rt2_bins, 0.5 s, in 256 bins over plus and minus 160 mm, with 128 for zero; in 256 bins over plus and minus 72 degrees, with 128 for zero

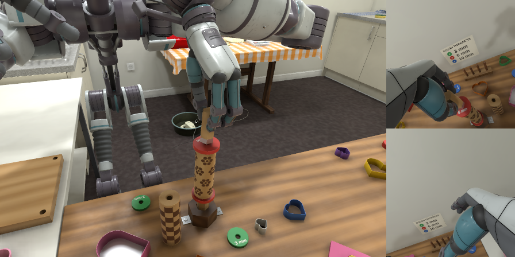R 652 -79 467, 35 69 -63, 90 -43 4, 119, tips 21 -14 152, 30 130 154, 6 130 155. L 639 172 303, 1 -1 -100, -96 -27 -1, 20, tips 22 -37 153, 34 -79 155, 9 -76 154. Camera 1022 5 539, -80 28 -54, 32 95 1

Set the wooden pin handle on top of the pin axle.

0 128 128 128 128 128 128 0 128 128 128 128 128 128 128 128 128 128 128 127 128 128 128 246 128 125 127 128 129 129 128 128 128
